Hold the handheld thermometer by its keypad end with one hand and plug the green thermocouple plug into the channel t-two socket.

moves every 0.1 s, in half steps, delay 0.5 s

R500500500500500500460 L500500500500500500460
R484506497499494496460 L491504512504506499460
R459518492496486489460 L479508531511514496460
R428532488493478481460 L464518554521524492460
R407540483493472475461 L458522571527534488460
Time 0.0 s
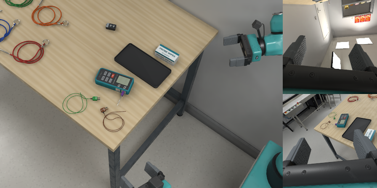C560 R601780459402518489491512599094 L517784344435520573425464444094

R393546482495472470500 L450526580529542485500
R391546482499476468500 L449526582527546486500
R390546485504480469500 L449528581525546487500
R388546485506486470500 L450526580523548487500
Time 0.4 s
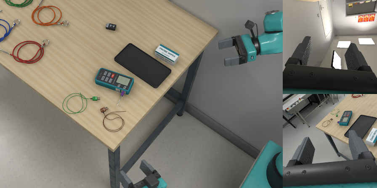C560 R595783457404523482485515598071 L514785349441517579421469447070

R390546485509492473500 L452526577517550487500
R391546487512496474500 L452528579511552490500
R390546489513498476500 L452530577507552491500
R388544490514502480500 L450530578502552493500
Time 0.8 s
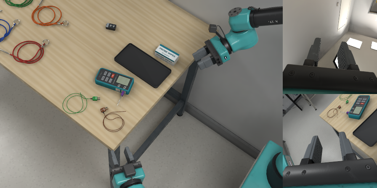C560 R572793454418543463470523593036 L504790367470503595405487471035

R389544487513506484500 L449530576495550498500
R389544487515508488500 L450530574490546502500
R388544490516510490500 L451530571486542503500
R388542490514510493500 L453530568481540507500
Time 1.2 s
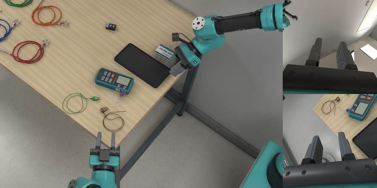C560 R548803451431561461468523592036 L493797384508493599400497507034

R390542489514512497500 L455530563480532509500
R390542491513514502500 L457526558479524512500
R393540492512514504500 L462524552480518514500
R395538494511514507500 L462520548481512518500
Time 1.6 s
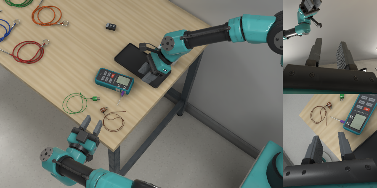C560 R523813448438573471474516595036 L482803400544497590410501544034

R405534492509512507500 L468518540485508516500
R426528495507510508500 L477512530488504513500
R452520496505506507500 L486508520493502509500
R478508499501504504500 L495502510498500505500
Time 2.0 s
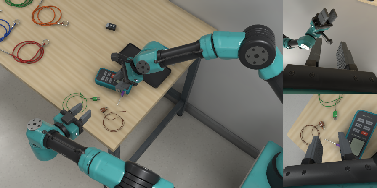C560 R499822446438577483482507598036 L473810413563514576423503563034

hold
hold
hold
hold
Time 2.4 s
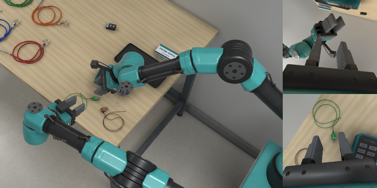C560 R480829444434575493490500599036 L467814421565530570426503568034

hold
R501500502
hold
R501500502
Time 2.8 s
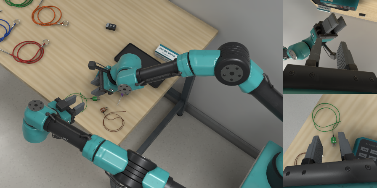C560 R479830444433574494491500600036 L467814422565531570426502568034

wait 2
R496522499500500500496
R492544501
R492552501500498500500
R496546499
R496540501
R496538501
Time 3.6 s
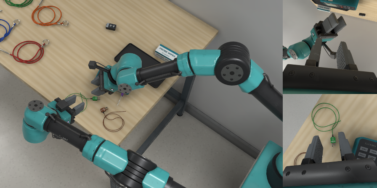C560 R479830444433574494491500600036 L467814422565531570426502568034

R498532501
R500524500
R500518500
R500512500
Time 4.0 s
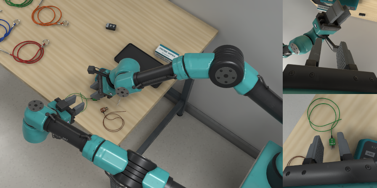C560 R478839444433574493490500600032 L467814422565531570426502568034

R500506500
hold
R500500500500500500468
hold
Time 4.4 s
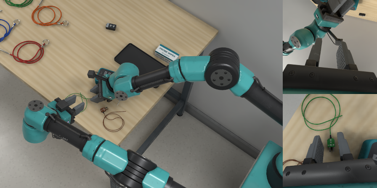C560 R477846445433574493490500600032 L467814422565531570426502568034

hold
hold
hold
hold
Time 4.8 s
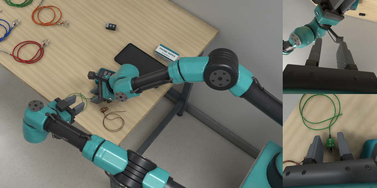C560 R477848445433574493490500600032 L467814422565531570426502568034

hold
hold
hold
hold
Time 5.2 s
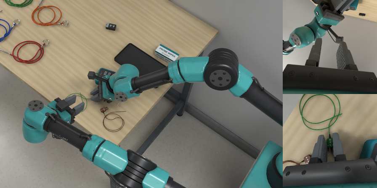C560 R477848445433574493490500600016 L467814422565531570426502568034

R499500498
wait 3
R504480501
R511456502
R518436502501492496500
R522436501500482494500
R519440499498472494500
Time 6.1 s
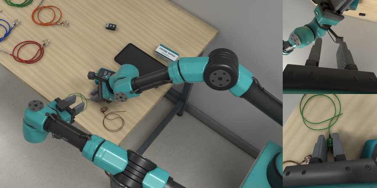C560 R477848444433574493490500600016 L467814422565531570426502568034

R514456497494466496500
R511464494490462502500
R511466494488460507500 L501502502
R511468494486458514500 L514510516
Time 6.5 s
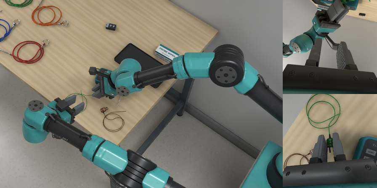C560 R480838445435575491486500599016 L467814422565531570426502568034

R509470495484458521500 L531522533499500498500
R506470493484460525500 L549532552
R507472495484462527500 L557540562
R506478498488472526500 L550532554
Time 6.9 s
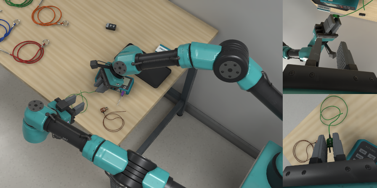C560 R483828443440574471462505592016 L467814422565531570426502568034

R504486499490482519500 L533524537501500502500
R501494497495490510500 L518512519
hold
hold
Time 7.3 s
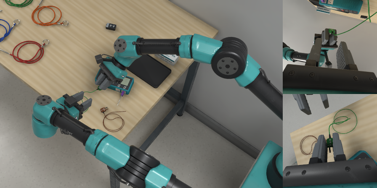C560 R485821442442560446435506576016 L475819430565531570426503568034

hold
hold
L506500511504500499500
L511500519506502500496
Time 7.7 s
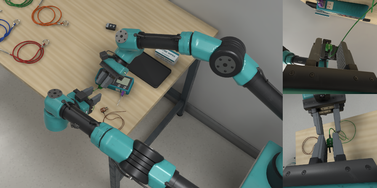C560 R485818442442550436426502567016 L481824437565531570426502568034

L514502520504502501500
L513502517504502499500
L509502512
L504504505
L503502501
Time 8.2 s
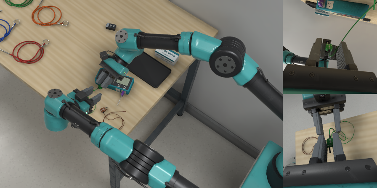C560 R485818442442550436426502567016 L482824438565530570426502567034

hold
hold
L500500500500500500470
hold
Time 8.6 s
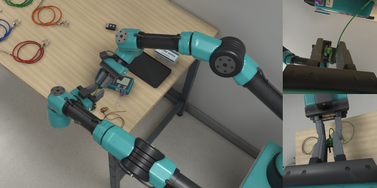C560 R485818442442550436426502568016 L484824442566528570427500569030

hold
hold
hold
hold
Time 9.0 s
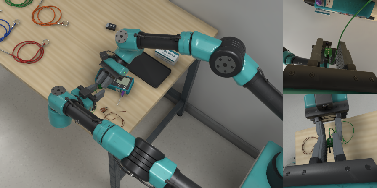C560 R485818442442550436426502568016 L485824442566527570427500569030

hold
hold
R500500500500500500510
hold
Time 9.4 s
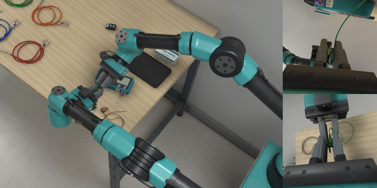C560 R485818442442550436426501568016 L485824442566527570427500569016

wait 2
R507492508 L493496492
R522482524 L479492478501500502500
R528476537495506508500 L477490472510502509500
R522482543487516522500 L487490477524504519500
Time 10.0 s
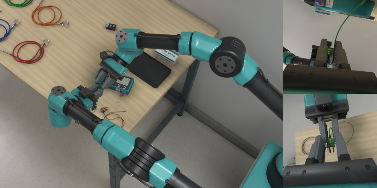C560 R485818442442550436426501568026 L485824442566527570427500569016

R511490541485528533500 L498494488532506524500
R501498532484536538500 L501496491536506527500
R494506525487542535500 L507498495536504529500
R493512526493548526500 L509498497537502531500
